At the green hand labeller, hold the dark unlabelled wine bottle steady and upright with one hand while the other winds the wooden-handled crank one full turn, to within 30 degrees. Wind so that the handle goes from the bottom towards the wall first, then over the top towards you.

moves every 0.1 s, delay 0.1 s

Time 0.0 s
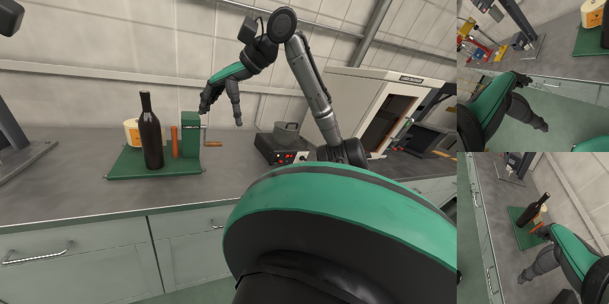C531 R497535351499600500413499550096t515488623i521606624m504606625r487607622l472604602e576548331 L424544281500600500587500451096t515512623i521394624m504394625r487393622l472396602e410511193

hold
R501504503500502501500t500506501i500494501m500494500r500494500l500496502 L500502505502500499500
R502510507500505503500t500511501i500489501m500488500r500488500l500491504 L499505513506500496500
R504518515499508504500t500511501i500488501m500488500r500488500 L497509523511500493500
R505523524499511506500t500512500i500488500m500488500r500488500e510518487 L495512531515500491500
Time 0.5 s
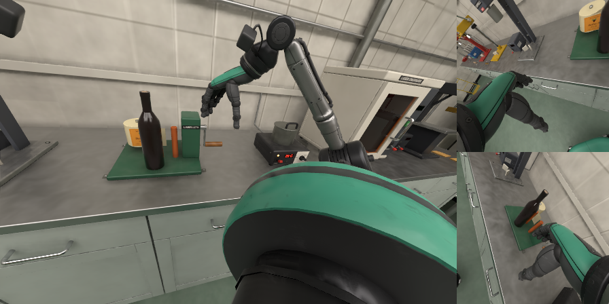C531 R497539355496600500417497555082t515498624i521595626m504596625r488596622l472597606e579551328 L423546287505600508587499451096t515512623i521394624m504394625r487393622l472396602e408514194

R505524531499513507500t500512500i500489500m500488500r500488500l501494503e511518486 L494514535517501490500
R505522535499513507500t500512500i500489500m500488500r500488500l501490503e507516489 L494516537517501490500
R505521537499512506500t500506500i500498500m500498500r500494500l501490502e503513493 L493516537518500490500
R504519538499511506500t501518498i500492499m500496499r500496500l500492501 L494516538518500490500
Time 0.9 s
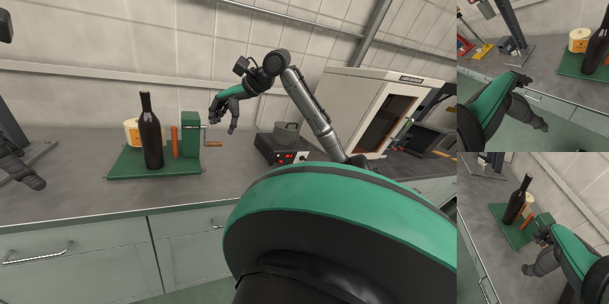C531 R499549369487599499429491570057t515511624i521583626m504583625r488582622l473586609e582558324 L421552303519593531586499449096t515512623i521394624m504394625r487393622l472396602e405523196

R503519539499511506500t500502500i500498500m500497500 L493516538518500489500
R502518539500511505500t500509499i500493499m500495499 L493517538518500489500
R501519539500510505500t499494500i500501500m500499500 L494517537518500490500e498528507
R500520538500510505500t500496500 L494517537518500490500e500528509
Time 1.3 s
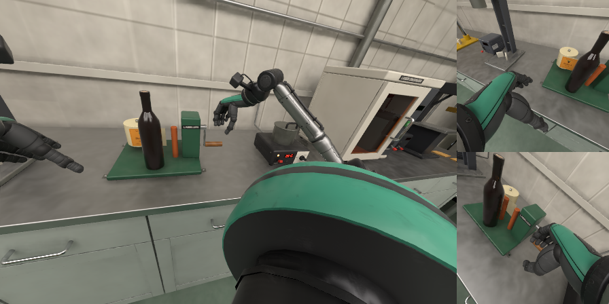C531 R499557385479598500441487580045t515519624i521578625m504580625r488581622l472583609e582559323 L419559320532579552586499449096t515512623i521394624m504394625r487393622l472396602e404535200

R499521538500510505500 L495516537518500490500e502530512
R498521537500510505500 L496517537518500489500e505533515
R496523536500510505500 L496516537519500489500e507534516
R495525534499510505500 L497515537519500490500
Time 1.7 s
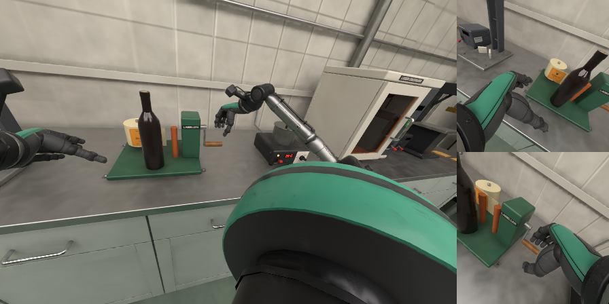C531 R498566401472596502454485587051t515514624i521580625m504581625r488581622l472583609e581558325 L417565336543558569585499448096t515512623i521394624m504394625r487393622l472396602e406548206

R494527532499509505500e492503507 L499516536518500490500
R492527531500509505500 L500514536518500489500
R491529528500509505500 L502514534517500490500
R491529524500508504500 L503513531516500490500
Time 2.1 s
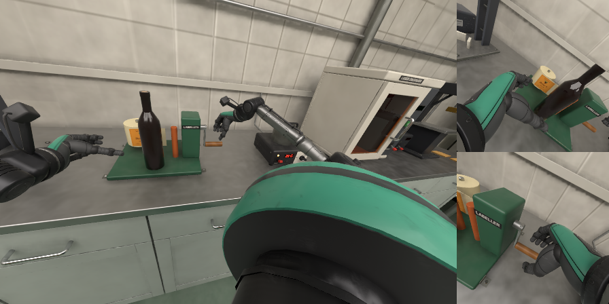C531 R495578414466594504467484593051t515514624i521580625m504581625r488581622l472583609e577558329 L418570352551532580585500447096t515512623i521394624m504394625r487393622l472396602e413561216

R492525519500507504500 L504510526514500492500
R493519513500506503500 L503507519511499494500e521517518
R495511507 L503504511507499496500e514510511
R497504502
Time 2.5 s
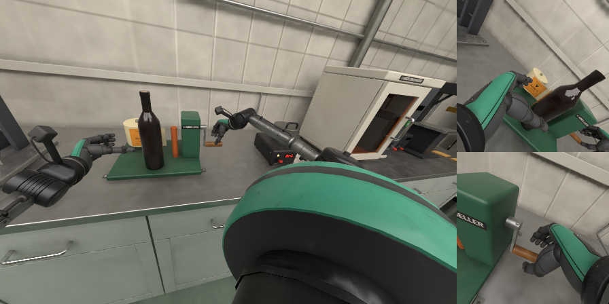C531 R492587420463593507475483595051t515514624i521580625m504581625r488581622l472583609e574556331 L419573360553515583584500446096t515512623i521394624m504394625r487393622l472396602e421568223

R499500500 L500500501
hold
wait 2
L500499499
R500498499 L500498499
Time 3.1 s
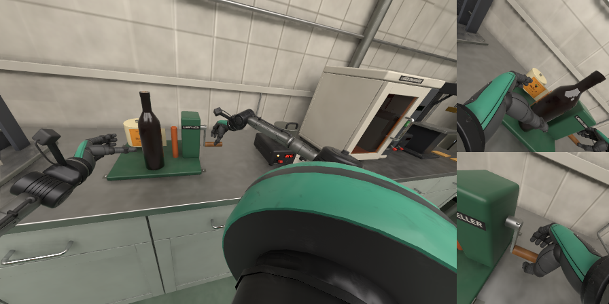C531 R492587421463593507475483595051t515514624i521580625m504581625r488581622l472583609e574556331 L419573361553514584585500447096t515512623i521394624m504394625r487393622l472396602e422569224

Re500507500 Le496506500
R500498500e499513500 L501498500e493510500
Re498518501 L500500500e490514500
R499497501500500501500e497519501 Le489513500
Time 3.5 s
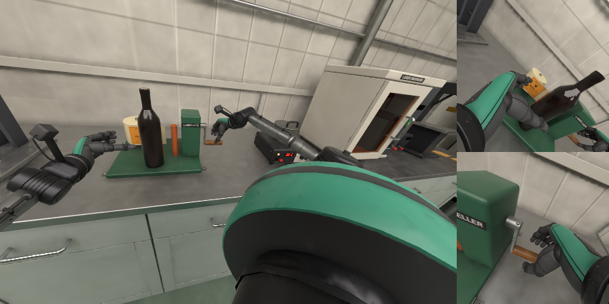C531 R494583420463593507475483595051t515514624i521580625m504581625r488581622l472583609e575556331 L421569360553514584585500447096t515512623i521394624m504394625r487393622l472396602e421569223

Re497522501 Le489515501
Re496523502 Le489516501
Re495522503 Le488516502
R500499500e494521503 Le488515502
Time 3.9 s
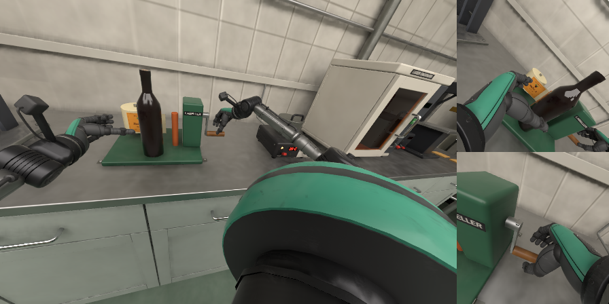C532 R498573417462592507476483595051t515514624i521580625m504581625r488581622l472583609e578556329 L426560357553514584584500447096t515512623i521394624m504394625r487393622l472396602e420566221

Re494520504 L500500500e490514502
R500499500e495516503 Le492512502
R500500500e496512503 Le494510502
R500501500500500499500e497509502 L501500499
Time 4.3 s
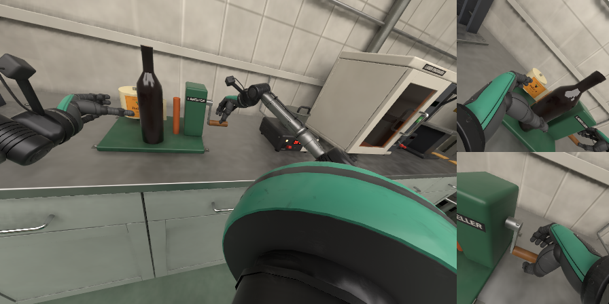C533 R503564415462592507476483596051t515514624i521580625m504581625r488581622l472583609e581554327 L430550355553514583584500446096t515512623i521394624m504394625r487393622l472396602e421562220

hold
hold
hold
hold
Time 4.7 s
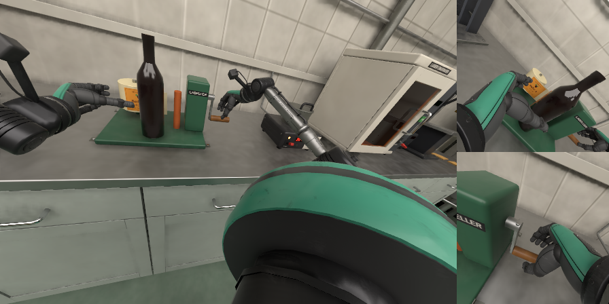C534 R504562414463593507476483596051t515514624i521580625m504581625r488581622l472583609e581553327 L431548355553514583584500446096t515512623i521394624m504394625r487393622l472396602e421561219

hold
R499508502 L506504509e505496508
R498517504 L513506518e510491516
R497524505 L520506527e517487524
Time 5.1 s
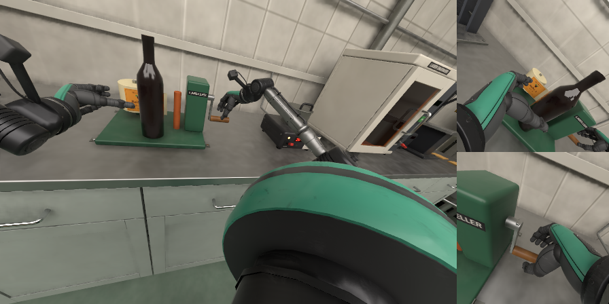C534 R504564415463593507476483596051t515514624i521580625m504581625r488581622l472583609e581553327 L433549357554514583584500446096t515512623i521394624m504394625r487393622l472396602e423559223

R496528505 L521505530e521485527
R495527504 L521503530e524482528
R495524503t500503500i500497500m500498500r500497500l500498500 L518503527t500498501i500502501m500503500r500503500l500502501e525483525
R495518502t500508500i500492500m500492500r500492500l500492500 L514502521t500492501i500508501m500508500r500508500l500506503e523487520
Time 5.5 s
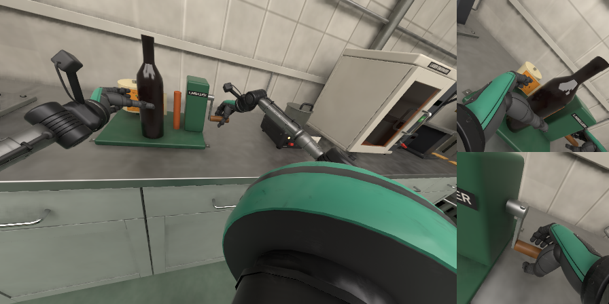C534 R502575417463593507476483596051t515514624i521580625m504581625r488581622l472583609e581553326 L441551369554514583584500446096t515512623i521394624m504394625r487393622l472396602e432552234

R497514501t500512500i500488500m500489500r500488500l500489500 L510501515t500489501i500511501m500512500r500512500l500508504e519493514
Rt500511500i500488500m500489500r500488500l500489500 L505500508t500488500i500513500m500512500r500512500
R500502499t500509500i500489500m500489500r500488500l500489500 Lt500488500i500511500m500512500r500512500l500505502
Rt500509500i500489500m500489500r500488500l500488500 Lt500488500i500512500m500512500r500512500l501507503
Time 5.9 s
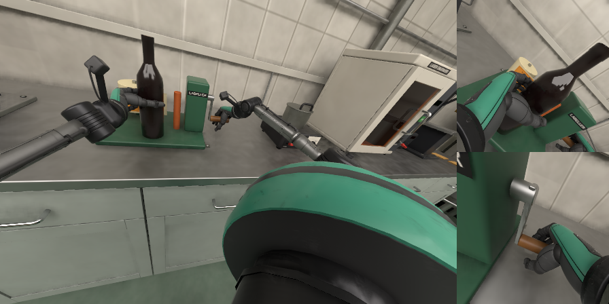C534 R501580417463593507476483596027t515526624i521567625m504569625r488568622l472571609e581553327 L445552375554514583584500446076t515499624i521409625m504407625r488407622l472404606e438550238

Rt500509500i500495500m500489500r500494500l500492500 Lt500493500i500499500m500512500r500511500l501511503
Rt500508500i500495500m500495500r500495500l500494500 Lt500485500i500506500m500502500r500501500l500507502
Rt500503500i500497500m500497500 Lt501470497i500513500m500504499r500502500
Rt500499500i500499500m500500501 L501500499500500499500t502458493i499520499m500507499r500504500
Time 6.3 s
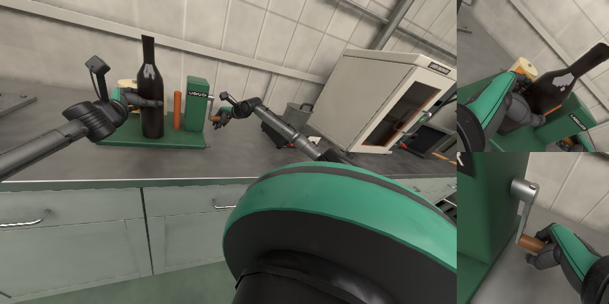C534 R501580417463593507476483596008t515536624i521559625m504558625r488558622l472560610e581553326 L445552375553514583584501446068t515495624i521412625m504412626r487412622l472414609e438550238

Rt500506498i500496499m500497500 Lt502461493m500510499
R499500502t500502500i500499500m500499500 Lt503460492i499522498m500512498l500502500
R498500508t500506499i500497499m500498499 L500500500t503461492
R496500516t500498501i500501500m500501500
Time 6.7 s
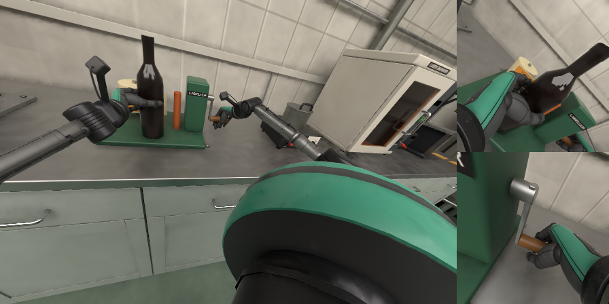C534 R501580418463593507476483596002t515539624i521556625m504556625r488557622l472559610e580553328 L445552375553514583584500446066t515493624i521412625m504411625r487411622l472415609e438551238

R493497526
R492492533
R492484533
R492476530t500503500
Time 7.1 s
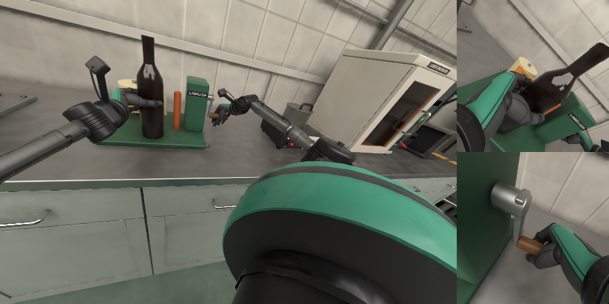C534 R498578429463593507476483596007t515535625i521556625m504557625r488557622l472559610e572546334 L445552375553514583584500446066t515493624i521412625m504411625r487411622l472415609e438551238

R493468525
R495463520t500505499
R496458514
R498456508t501507499
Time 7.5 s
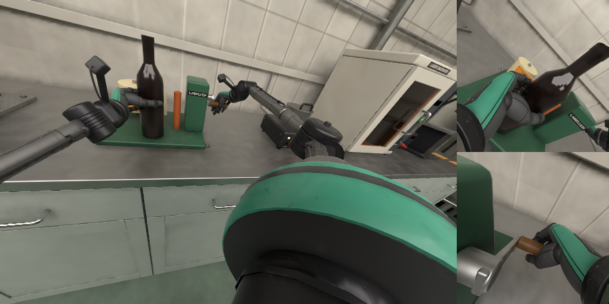C534 R496565438463592508476482595008t514534625i521557625m504557625r488557622l472559610e562538339 L445552375553514583584500446066t515493624i521412625m504411625r487411622l472415609e438551238

R499455502t501507499
R501455496t501508498
R502457490t502510498
R503460485t502512497
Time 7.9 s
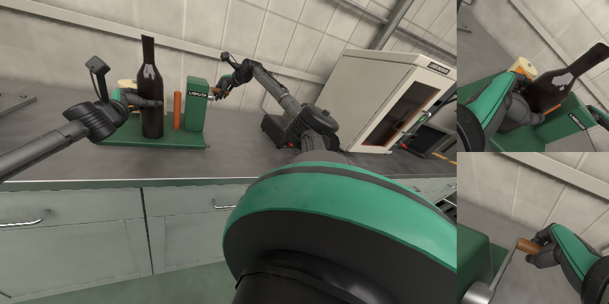C534 R496548438463592508476482595011t514531626i521557625m504557625r488557622l472559610e560533340 L445552375553514583584500446066t515493624i521412625m504411625r487411622l472415609e438551238

R504465481t503514497i500499500
R505469475t503514496i500496499
R507475470t503514496i500493499m500499500l501498499 L500500499
R508480466t503512496i499491498l502497499
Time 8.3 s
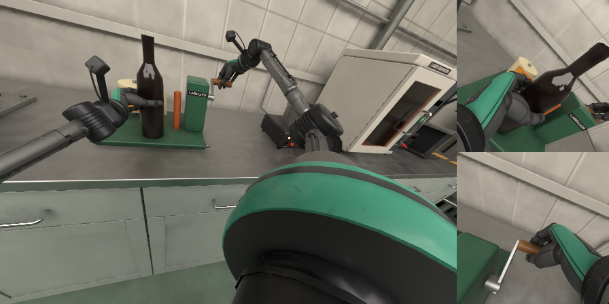C534 R498535430463592508476482595009t514537625i522563627m504558626r488557622l471562610e564535338 L445552375554514583584500446066t515493624i521412625m504412625r487412622l472415609e438551237

R508488464i499489498l502496499
R509496463i499489497l501496499
R509503463t502505499i499489497
R509510463t501503499i499489496e519525488
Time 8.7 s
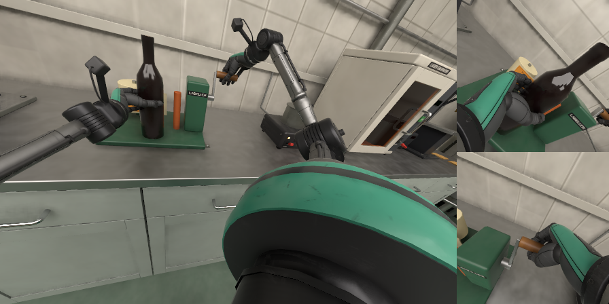C534 R502531416463592508476482596000t516543623i521560627m504557626r488557622l473558609e570544335 L445552375553514583584500446066t515493624i521412625m504411625r487411622l472415609e437551238

R508518465t501501500i500490497l499500500e518527486
R508525468t500499500i500492497l499501501
R507531473t499496501
R506537476t499495502l500501500
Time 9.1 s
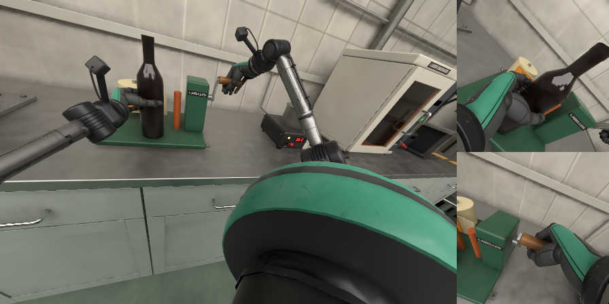C534 R505539402463593508476482596000t516542623i521554625m504557626r488557622l472558609e577556329 L445551375553514583584500446066t515493624i521412625m504411625r487411622l472415609e438551238

R504542482t499496501
R503544487i500498500
R502545493i500502501e512521478
R500544498i500505502e510516481
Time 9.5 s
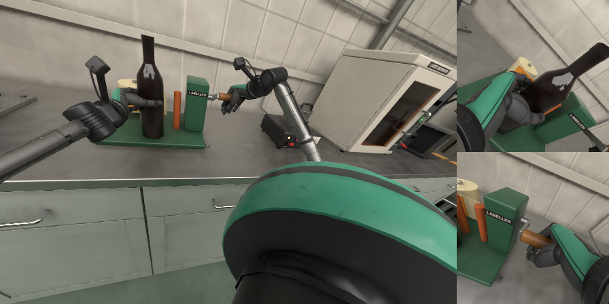C534 R507557395463593508476483596001t515537624i521550624m504557626r488557622l472559609e583568320 L445552375553514583584500446066t515493624i521412625m504411625r487411622l472415609e438551238

R498541504i500505501e507512486
R497539510i500504501e503509491
R496534516e500504497
R495527521e497499504
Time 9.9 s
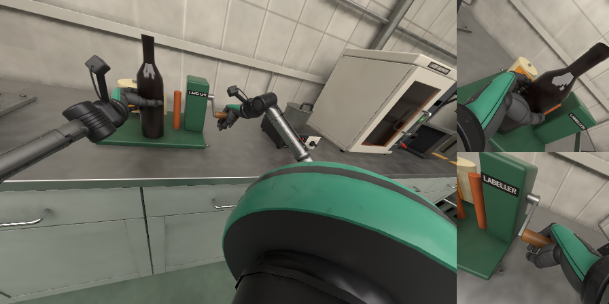C534 R506574398463593507476483596004t515538624i521556625m504557626r488557622l472559609e584571316 L445552375553514583584500446066t515493624i521412625m504411625r487411622l472415609e438551238

R493518526e494493511
R492509530500500501500e491489516
R492503532e489486518
R493499531e489483518
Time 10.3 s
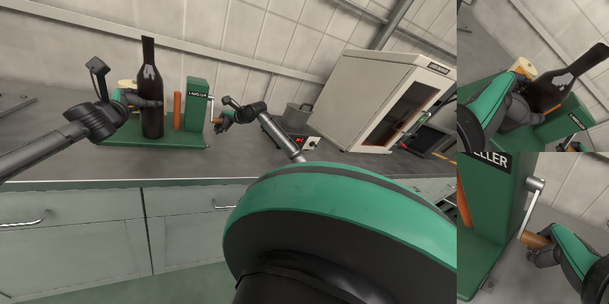C534 R503581409463593507476483596005t515537624i521557625m504557626r488557622l472559609e580567322 L445552375553514583584500446066t515493624i521412625m504411625r487411622l472415609e438551238

R493496526
R495496519
R497496510
Rt500503500
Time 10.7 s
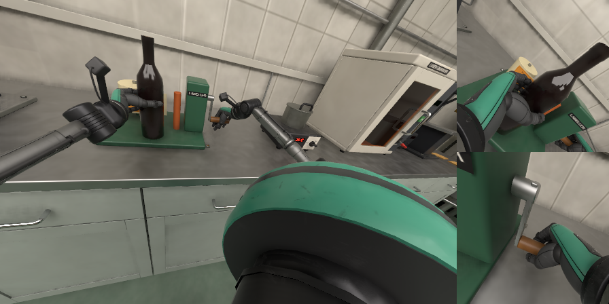C534 R500581419463593507476483595007t515535625i521557625m504557626r488557622l472559609e577562327 L445552375553514583584500446066t515493624i521412625m504411625r487411622l472415609e438551238

hold
Rt501505500
R500498500t501505499
Rt501501499i500504500m500504500r500504500l500504500 Lt501476498i500513500m500507500r501503500l499500500
